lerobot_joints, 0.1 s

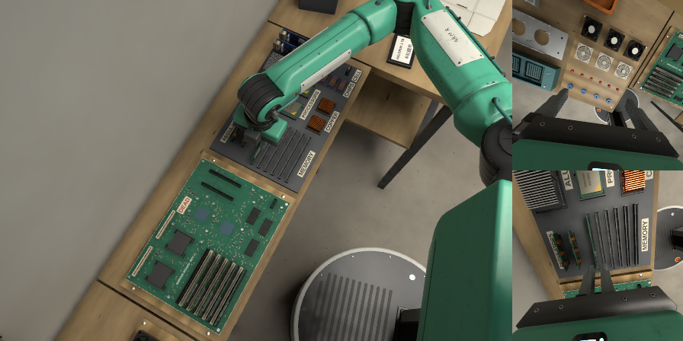R joints 65 60 -76 115 -105 87 -24, 507 -304 59, 1 0 -100, -97 23 -1, 11. L joints 92 65 -83 115 94 -98 51, 510 332 225, 0 0 -100, 0 -100 0, 110. Torso joints 636. Base. Camera 399 97 981, 10 -33 -94, -96 -27 0
{"right_j1.pos": 65.3, "right_j2.pos": 60.5, "right_j3.pos": -76.5, "right_j4.pos": 114.9, "right_j5.pos": -104.7, "right_j6.pos": 87.4, "right_j7.pos": -23.7, "right_grip.pos": 10, "left_j1.pos": 91.7, "left_j2.pos": 64.7, "left_j3.pos": -82.7, "left_j4.pos": 114.9, "left_j5.pos": 94.4, "left_j6.pos": -97.8, "left_j7.pos": 50.6, "left_grip.pos": 100, "t1.pos": 636.3, "forward.pos": 0.0, "left.pos": 0.0, "turn_left.pos": 0.0}

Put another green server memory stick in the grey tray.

{"right_j1.pos": 66.3, "right_j2.pos": 53.8, "right_j3.pos": -76.4, "right_j4.pos": 114.6, "right_j5.pos": -105.3, "right_j6.pos": 90.3, "right_j7.pos": -17.9, "right_grip.pos": 10, "left_j1.pos": 91.8, "left_j2.pos": 64.7, "left_j3.pos": -82.6, "left_j4.pos": 114.9, "left_j5.pos": 94.4, "left_j6.pos": -97.8, "left_j7.pos": 50.6, "left_grip.pos": 100, "t1.pos": 636.2, "forward.pos": 0.0, "left.pos": 0.0, "turn_left.pos": 0.0}
